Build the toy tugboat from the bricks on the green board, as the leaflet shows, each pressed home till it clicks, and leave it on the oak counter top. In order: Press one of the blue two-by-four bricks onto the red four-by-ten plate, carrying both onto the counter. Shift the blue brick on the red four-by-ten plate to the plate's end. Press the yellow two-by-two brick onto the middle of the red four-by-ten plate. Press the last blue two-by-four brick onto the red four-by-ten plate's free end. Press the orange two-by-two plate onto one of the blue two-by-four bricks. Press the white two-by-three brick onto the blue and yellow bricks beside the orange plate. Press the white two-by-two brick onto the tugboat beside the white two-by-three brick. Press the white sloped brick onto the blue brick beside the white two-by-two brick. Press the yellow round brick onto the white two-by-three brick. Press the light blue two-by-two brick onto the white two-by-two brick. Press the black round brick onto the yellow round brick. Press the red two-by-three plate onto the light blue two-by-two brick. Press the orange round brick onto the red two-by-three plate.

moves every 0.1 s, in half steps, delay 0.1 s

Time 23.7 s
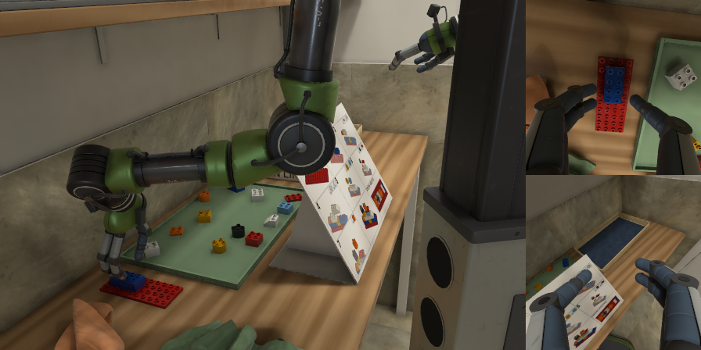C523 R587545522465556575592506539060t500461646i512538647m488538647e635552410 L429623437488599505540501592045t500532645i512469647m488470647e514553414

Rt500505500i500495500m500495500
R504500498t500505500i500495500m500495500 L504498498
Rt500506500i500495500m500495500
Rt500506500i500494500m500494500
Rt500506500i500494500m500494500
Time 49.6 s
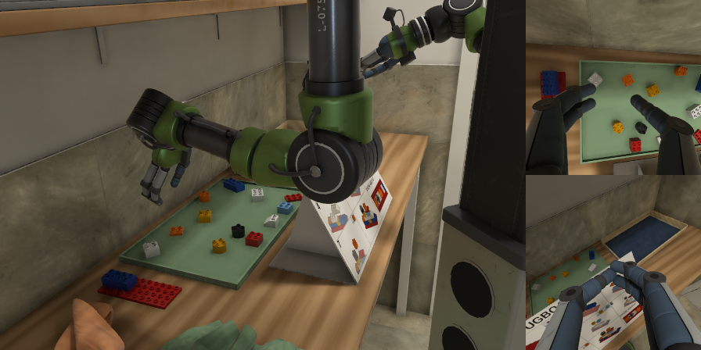C523 R562546513452556567584506554000t500496645i512504646m488505646e628552412 L446598474471591531551487585048t500533645i512468646m488468646e523554388

B513493436
B511494445
B509495455
B507496466
B505498477
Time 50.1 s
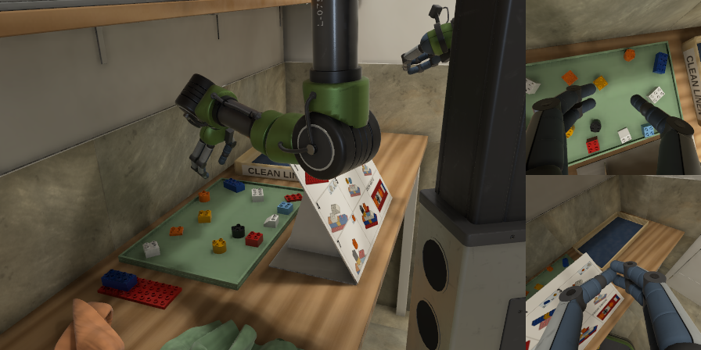C523 R589546520467556576593506536000t500496645i512504646m488505646e633552407 L468598505478591536567487573048t500533645i512468646m488468646e526554407

B502499489
hold
hold
hold
hold
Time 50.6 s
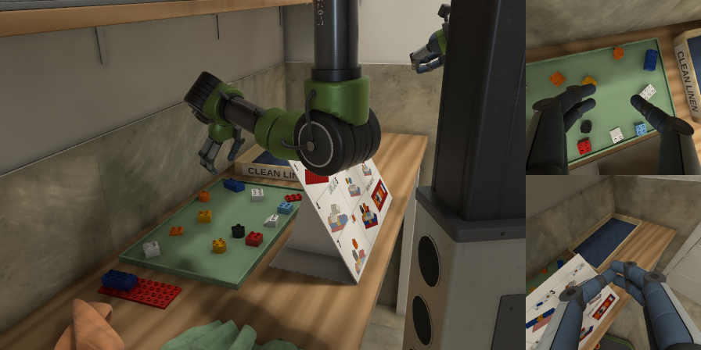C523 R593546521469556577594506533000t500496645i512504646m488505646e634552406 L471598509479591537569487571048t500533645i512468646m488468646e527554410

hold
L492492496490516504500
L480488494480534508500
L460486487466560513500
L448498485458582517500
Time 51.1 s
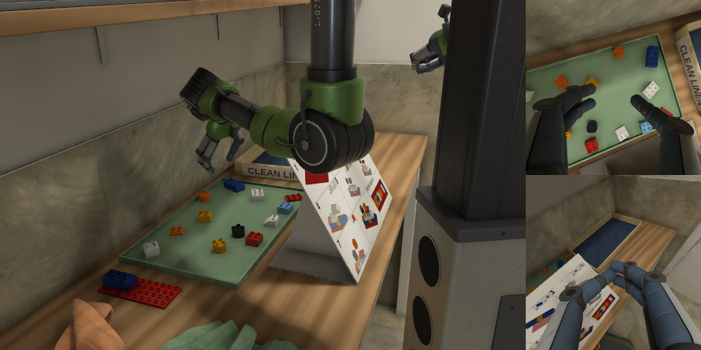C523 R593546521469556577594506533000t500496645i512504646m488505646e634552406 L469597508480592533576493564048t500533645i512468646m488468646e525554413

L442528483456592521500
L444566483460590519500
L456600487462572507500
L472614491464548495500
L486604494470526489500
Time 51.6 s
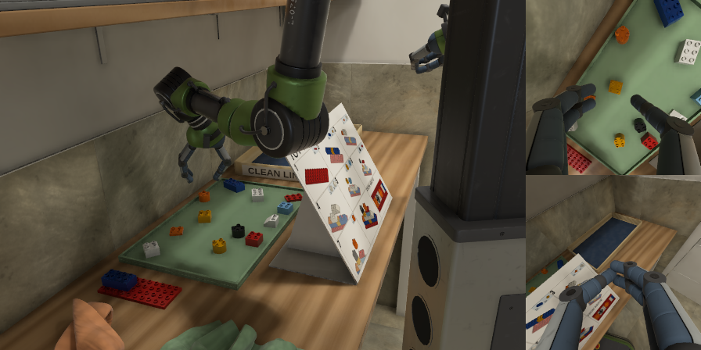C523 R592546521469556577594506534000t500496645i512504646m488505646e634552406 L459607505484597517598514512048t500533645i512468646m488468646e510552429

L496584496478512490500
L500552498
hold
L502506498
hold
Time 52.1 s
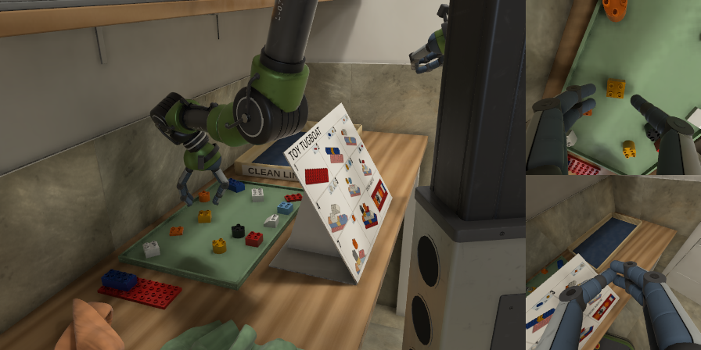C523 R592546521469556577594506533000t500496645i512504646m488505646e634552406 L458621505491599506600509503048t500533645i512468646m488468646e503549438

hold
L500520500494498496500t500496500i500505500m500505500
L500542500488498492500
L500552500488500490500t500496500i500505500
L500548498492500494500t500496500i500505500m500504500
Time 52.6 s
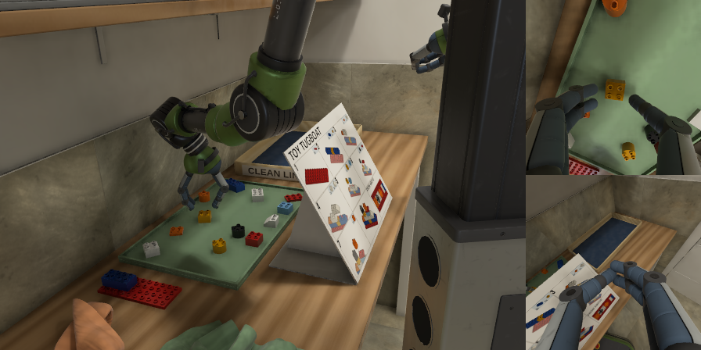C523 R593546521469556577594506533000t500496645i512504646m488505646e634552406 L458625505493600502600507503041t500530645i512471646m488471646e501548440

L500532498t500496500i500505500m500504500
L502516496t500496500i500505500m500504500
L502504496500500500500t500496500i500505500m500504500
Lt500496500i500505500m500504500
L502498498t500496500i500505500m500504500
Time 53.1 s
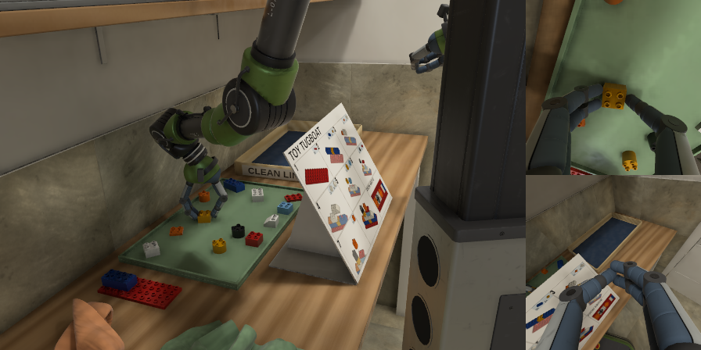C523 R592546521469556577594506533000t500496645i512504646m488505646e634552406 L458630504495600500600505503030t500525645i512478647m488477646e498547443

L502494500t500501500i500499500m500504500
L502476498t500491497i500507497m500506498
L498454492502496502500t500481492i500515494m500514495
L489440460508482506500t500472488i500521492m500519493
L478442420518464514500t500474489m500519493
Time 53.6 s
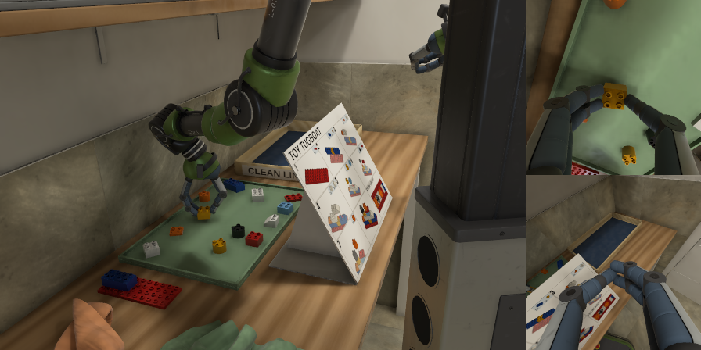C523 R592546521469556577594506533000t500496645i512504646m488505646e634552406 L458628505495600500600505503026t500523644i512479646m488479646e499547442

L468456381534448525500i500521492
L463472359543440535500m500520492
L461484351539434535500
L457490351529432527500
L455494353516430514500
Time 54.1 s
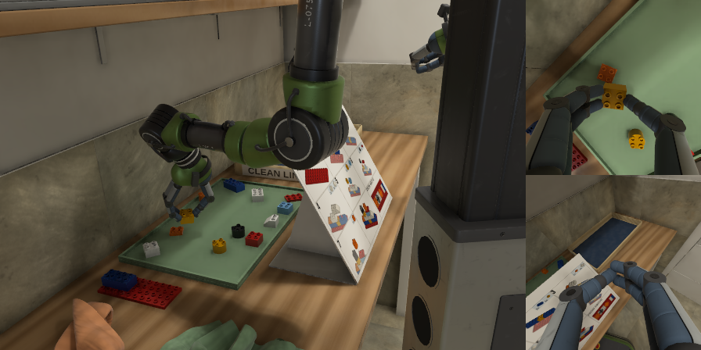C523 R592546520469556577594506534000t500496645i512504646m488505646e634552406 L451620484477596516592516536025t500522644i512479646m488479646e517554419

L453498355506430502500
L451500355492430484500
L449502357483430466500
L447504361479432456500
L449510369479434452500
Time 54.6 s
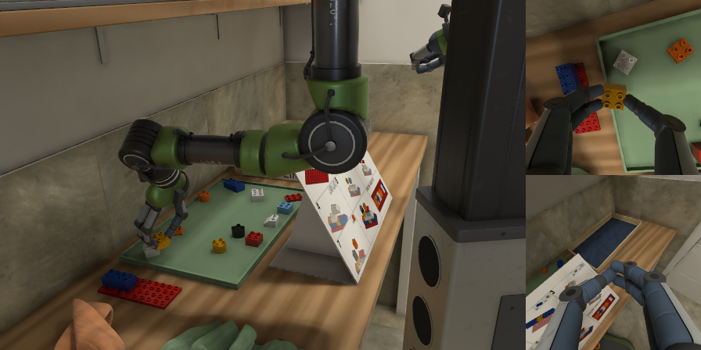C523 R593546521469556577594506534000t500496645i512504646m488505646e634552406 L440619453475597503562513578025t500522644i512479646m488479646e527554414

L460518393485446464500
L472524421490462478500
L487520454494478490500
hold
hold
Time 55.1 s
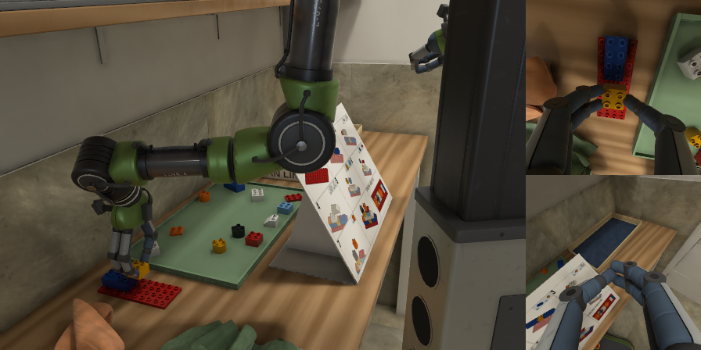C523 R592546521469556577594506534000t500496645i512504646m488505646e634552406 L434623435496600491538509592025t500522644i512479646m488479646e515554417

hold
hold
hold
hold
L500508496504500498500
L500516496506498496500
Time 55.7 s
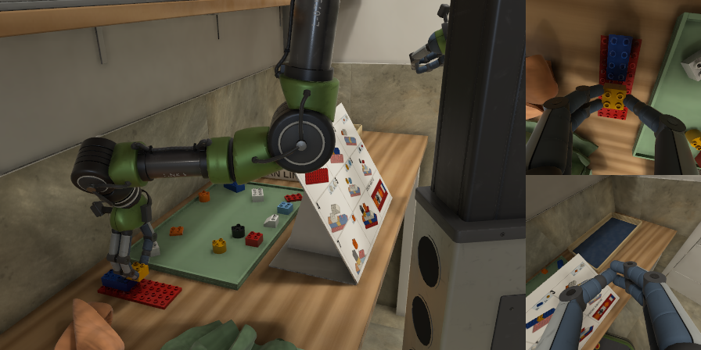C523 R592546521469556577594506533000t500496645i512504646m488505646e634552406 L434624434497599491537510592025t500522644i512479646m488479646e514554417

L500526496
L498530498
L498526498500500498500
L500522498
L502518498
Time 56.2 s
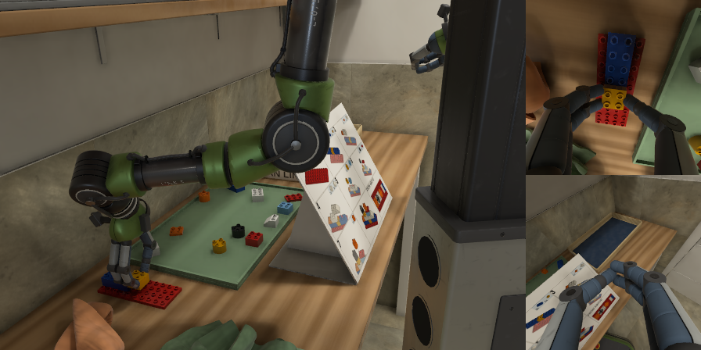C523 R592546521469556577594506534000t500496645i512504646m488505646e634552406 L433629434499600493536507593025t500522644i512479646m488479646e512553417

L502516500
hold
hold
Lt500477490
hold
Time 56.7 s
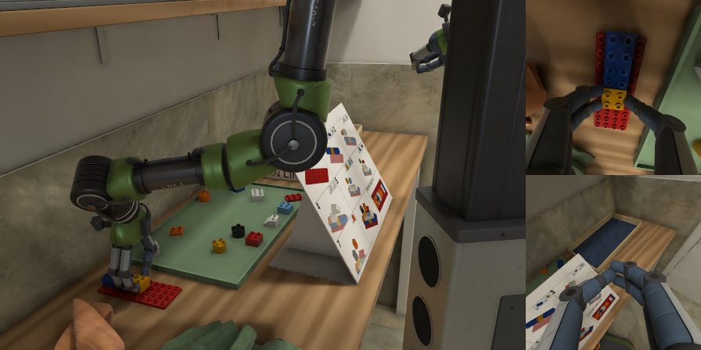C523 R593546521469556577594506534000t500496645i512504646m488505646e634552406 L433631434499600493537507593025t500522644i512479646m488479646e511553417

hold
L500516498
L502526498
L502530498
L502528498
L500528498
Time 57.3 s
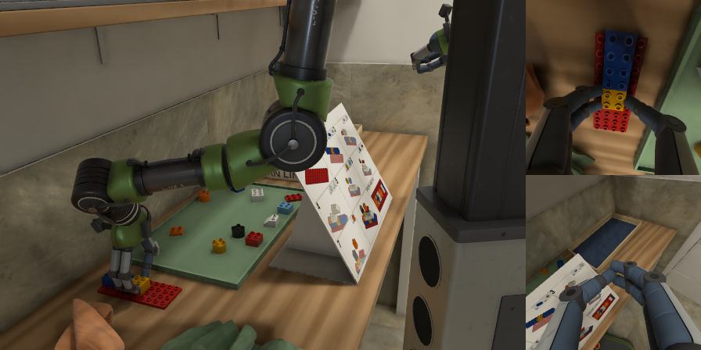C523 R593546520469556577594506533000t500496645i512504646m488505646e634552406 L433632434498600493536507593025t500521643i512479646m488479645e510553417

L500526498
L500514498
L500504498
L500502500
hold
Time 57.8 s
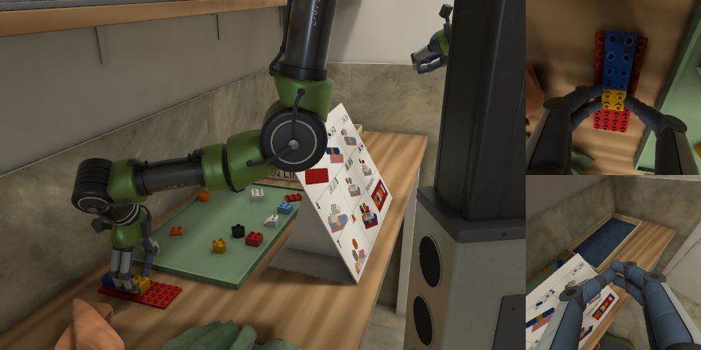C523 R593546521469556577594506533000t500496645i512504646m488505646e634552406 L433632434499600493537507593025t500522643i512479645m488479645e510553417

hold
hold
L502502498t500482493i500516495m500515495
L502500498t500494498i500506499m500505499
Lt500501500i500499500m500499500
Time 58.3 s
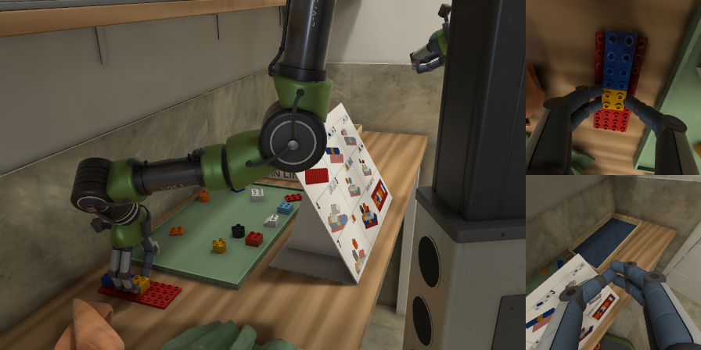C523 R593546521469556577594506533000t500496645i512504646m488505646e634553406 L433631434499600493537507593025t500522643i512479646m488479645e511553417

L502494500t500502500i500498500m500498500
L502472500t500503500i500497500m500497500
L502446506502500502500t500504500i500496500m500496500
L501418532506504510500t500509501i500491500m500492500
L505406566512508520500t500507502m500493501
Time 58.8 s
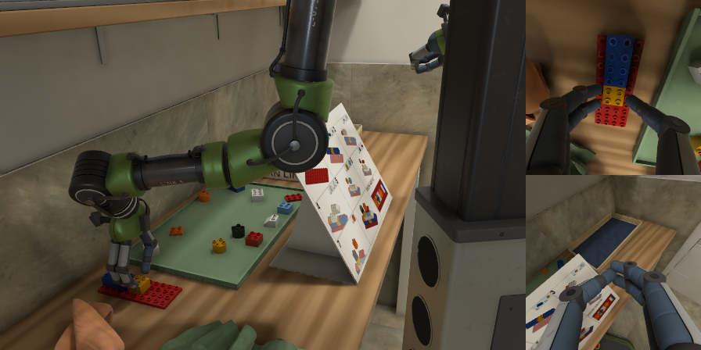C523 R592546521469556577594506533000t500496645i512504646m488505646e634553406 L433628434499600493536507593033t500526643i512476646m488475646e512553417

L510418604519512538500t500505502m500494501
L515440632529516551500t500502501
L521466648533518549500
L523482654533518537500t500501500
L525492657526518521500
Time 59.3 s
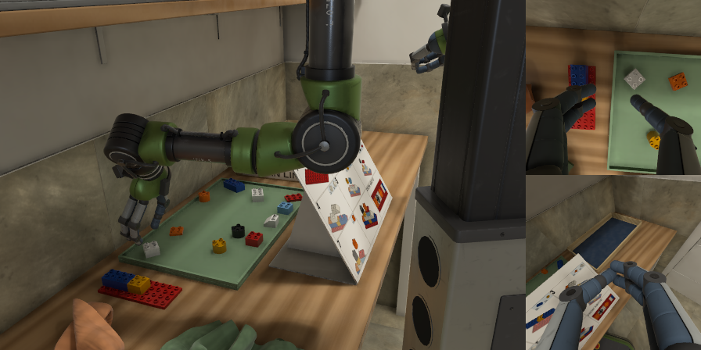C523 R593546521469556577594506533000t500496645i512504646m488505646e634552406 L435614458473596509544504590048t500533645i512468646m488468647e524554415

L529498659520520508500
L535500659516520502500
L539500659512520498500
L547500657506518492500
L551498657496518488500
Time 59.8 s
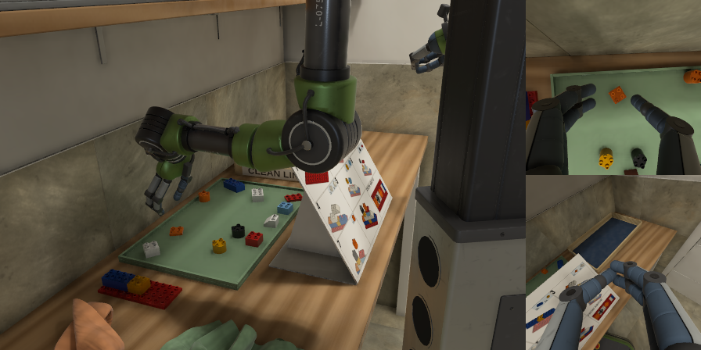C523 R592546521469556577594506533000t500496645i512504646m488505646e634552406 L441613490470592524555496584048t500534645i512468646m488468647e522554416

L559498655486518482500
L563498655478518480500
L569498651474516479500
L573496650476516484500
L581498644488516494500
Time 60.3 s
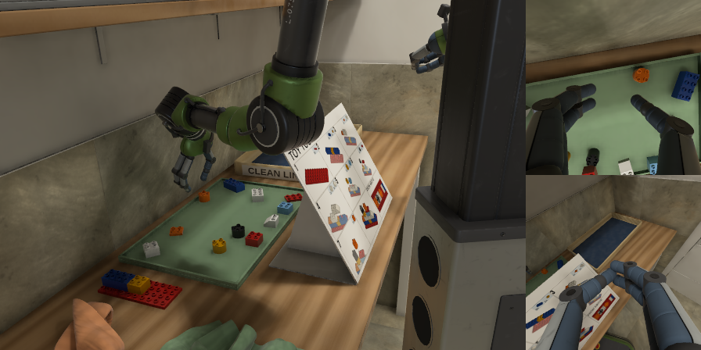C523 R592546521469556577594506533000t500496645i512504646m488505646e634552406 L453613520483597515564499577048t500534645i512468646m488468647e508552431

L587502638502518504500
L591514628514516512500
L588524616520516514500
L570538589516512510500
L549544561510508506500
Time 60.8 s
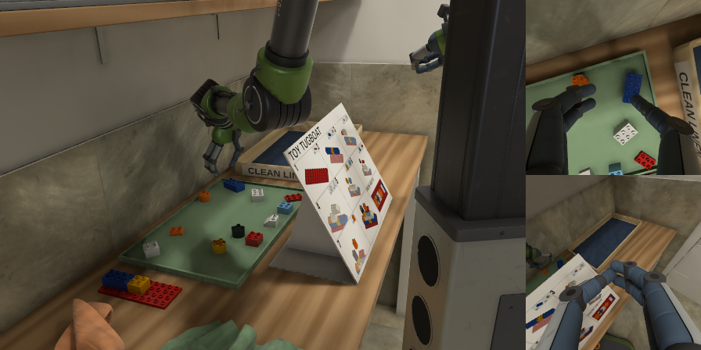C523 R592546521469556577594506533000t500496645i512504646m488505646e634552406 L470616547482596519572500569048t500534645i512468646m488468647e505547447

L525536533
L512522512502502502500
hold
hold
hold
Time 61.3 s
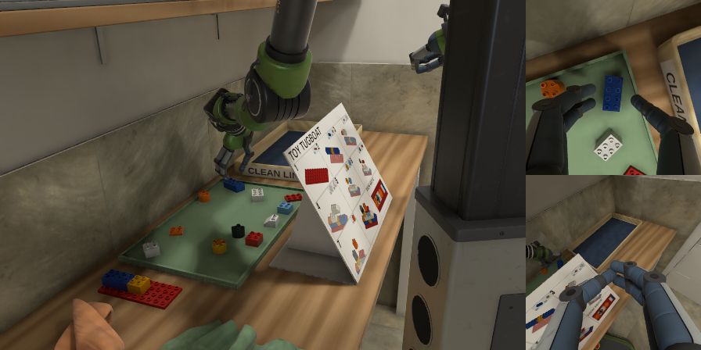C523 R592546521469556577594506533000t500496645i512504646m488505646e634552406 L474622553480596522574500567048t500534645i512468646m488468647e506545453

hold
L498520502488500496500t500495500i500504500m500505500
L496540504476500492500
L496550504474500489500m500505500
L500546500t500495500i500504500m500505500
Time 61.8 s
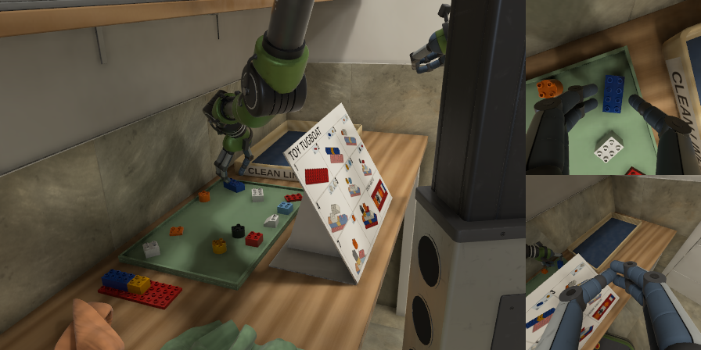C523 R593546521469556577594506533000t500496645i512504646m488505646e634552406 L474625554483597515574503567041t500530645i512471646m488471647e504543457

L502530498t500495500i500504500m500505500
Lm500505500
Lt500496500i500504501m500505500
Lt500496500i500504501m500505500
Lt500498500i500504500m500505500
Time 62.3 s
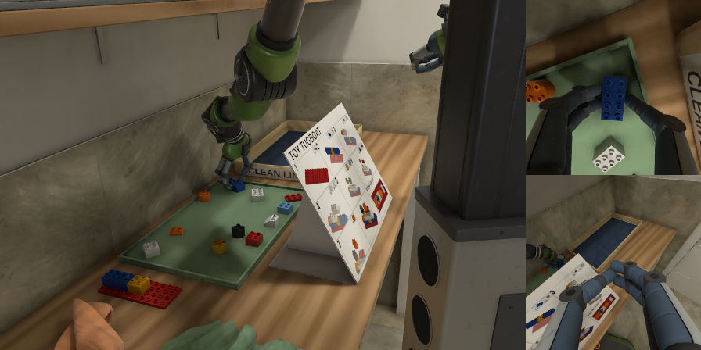C523 R592546521469556577594506533000t500496645i512504646m488505646e634552406 L474631554485598510574504567030t500524645i512476647m488478647e501538464

L500494498t500501500i500505500m500500499
L500470498t500495499i500504499m500505499
L496442494t500484494i500511496m500512496
L483410470504496502500t500473489i500517494m500519493
L467396439506494504500t500472487i500520492m500522491
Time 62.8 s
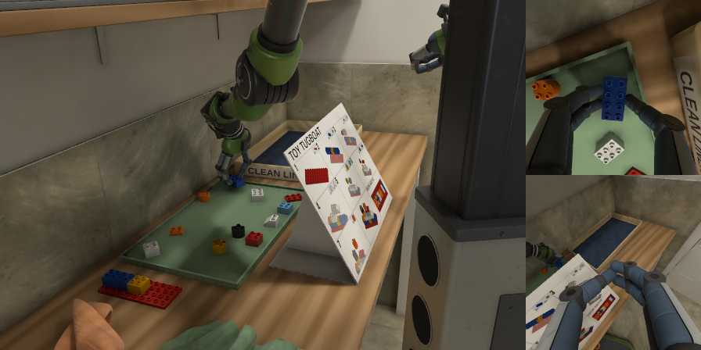C523 R592546521469556577594506533000t500496645i512504646m488505646e634552406 L474626554485598510574504567026t500523645i512479646m488479647e502539462

L448406401502488502500
L435426375492486498500
L429454359482482492500t500475489i500521492
L427474350476482490500
L429490345482482492500
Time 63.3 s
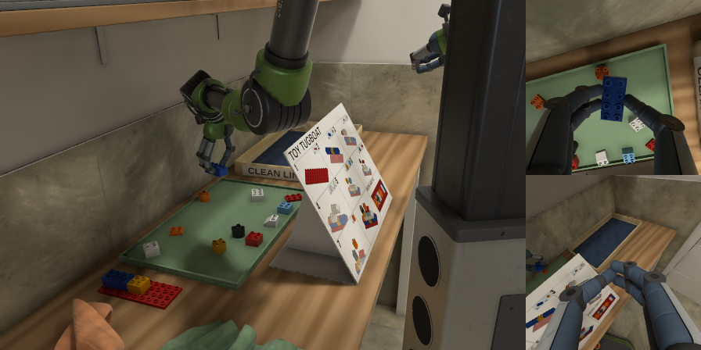C523 R593546520469556577594506534000t500496645i512504646m488505646e634552406 L463610533485599507568505573025t500521644i512479646m488479647e505548445

L435498339494482500500
L445502333516484514500
L453500329533484531500
L464498325535484537500
L468496325527484535500
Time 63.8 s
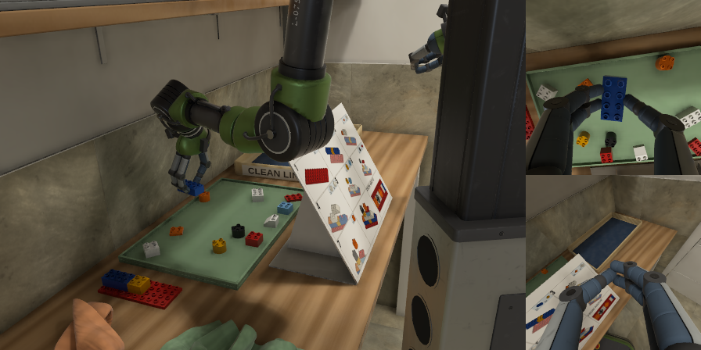C523 R592546521469556577594506534000t500496645i512504646m488505646e634552406 L450610501479597510559504581025t500521644i512479646m488479647e512553426

L474498329513482524500
L477500332500482512500
L481502334492480504500
L485504332488480496500
L491510332484480488500
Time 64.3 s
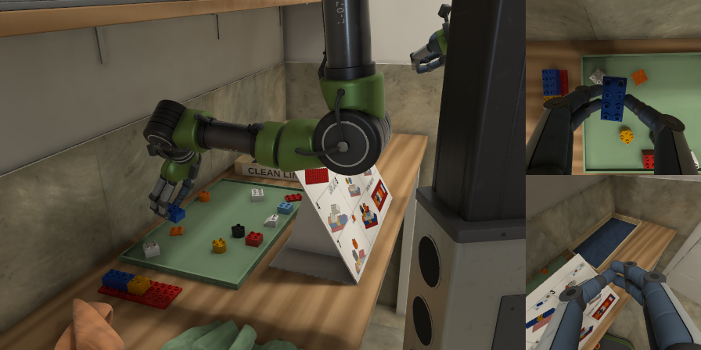C523 R593546521469556577594506534000t500496645i512504646m488505646e634552406 L444609467465593513548505587025t500521644i512479646m488479647e533553411

L495518332480480478500
L501536340481482474500
L505556354484484476500
L506570392490488482500
L505572432
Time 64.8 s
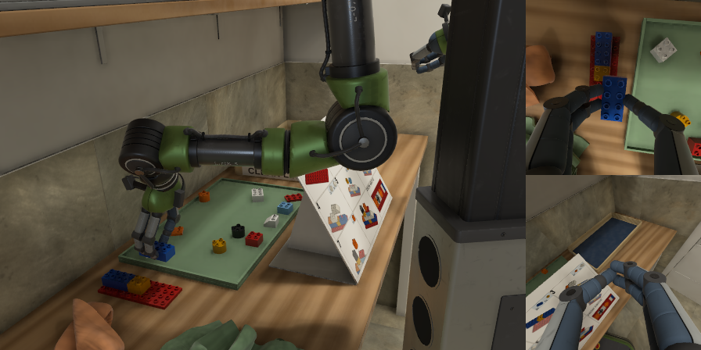C523 R593546521469556577594506534000t500496645i512504646m488505646e634552406 L444616436477597500538509592025t500521644i512479646m488479647e536553415

L503552466
hold
L500510494
hold
hold
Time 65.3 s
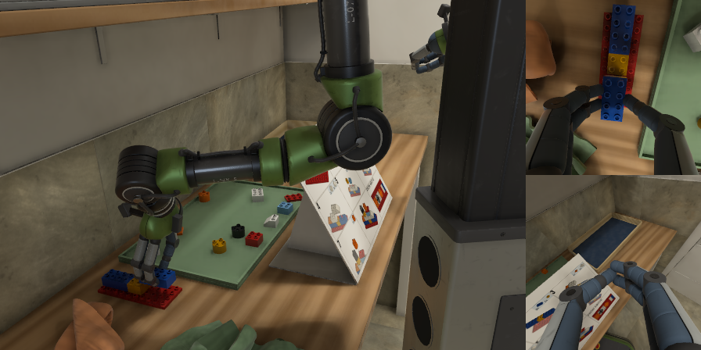C523 R592546521469556577594506533000t500496645i512504646m488505646e634552406 L445624430480598498537509593025t500521644i512479646m488479647e534553416

hold
L502506498502502500500
L502516498504504498500
L502524498
L500528500
L500526500502502500500
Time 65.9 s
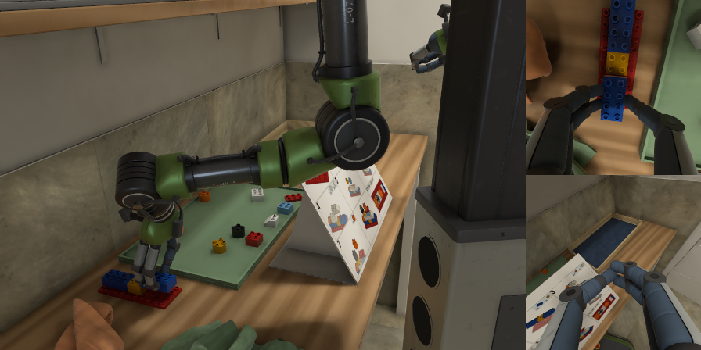C523 R592546521469556577594506533000t500496645i512504646m488505646e634552406 L445627430481598500538507592025t500521644i512479646m488479647e533553416

L500522500
L500518498
L500516498
L500512498
hold
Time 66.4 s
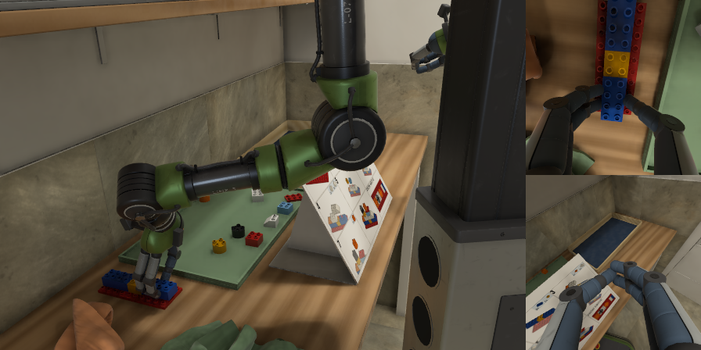C523 R592546521469556577594506533000t500496645i512504646m488505646e634552406 L445630430481598501539507592025t500521644i512479646m488479646e532553416

hold
hold
hold
L498518500
L498526500
L498532500
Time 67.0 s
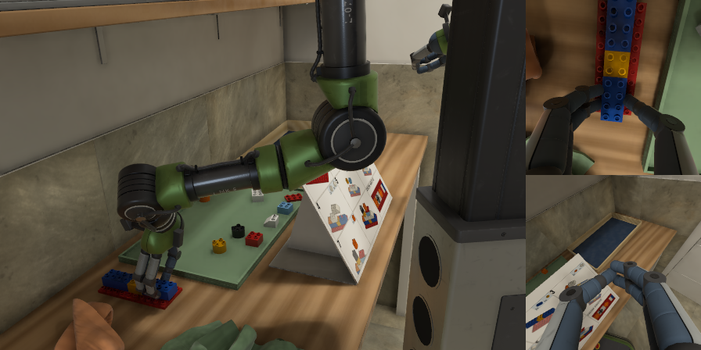C523 R593546521469556577594506533000t500496645i512504646m488505646e634552406 L445631430481598501539507592025t500521644i512479646m488479646e532553416

L498530498
L498528498
L498526498
L498516500
L500506498
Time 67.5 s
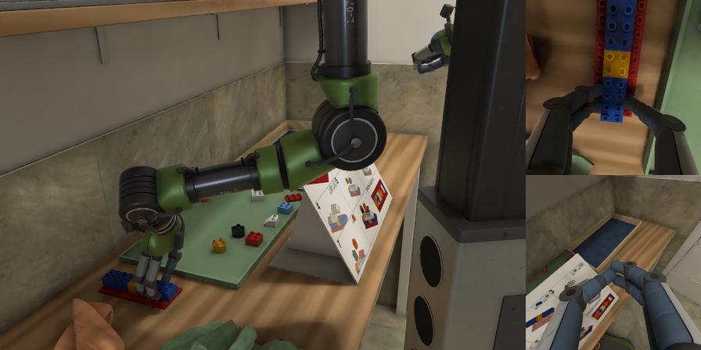C523 R594546520469556577594507533000t500496645i512504646m488505646e634552406 L445632430480598501539507592025t500521644i512479646m488479645e531553416

L500504498
hold
hold
hold
L500504500t500480493i500516495m500516495
